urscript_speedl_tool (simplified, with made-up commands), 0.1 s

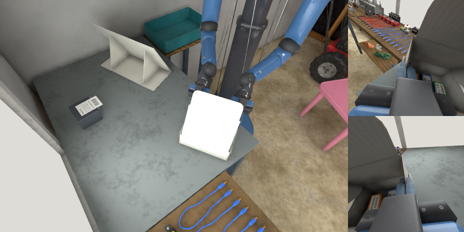R 76 731 553, -40 32 -86, -90 4 44, 6. L 265 735 478, -30 33 -90, -95 -5 30, 6. Base. Camera 1720, 0 81 59, 100 0 0

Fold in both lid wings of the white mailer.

right: speedl(in_tool([0.000, 0.000, 0.000, 0.00, 0.00, 0.00]), a=5)
right: rq_move(173)
left: speedl(in_tool([0.000, 0.000, 0.000, 0.00, 0.00, 0.00]), a=5)
left: rq_move(255)
set_base([0.000, 0.000, 0.00])
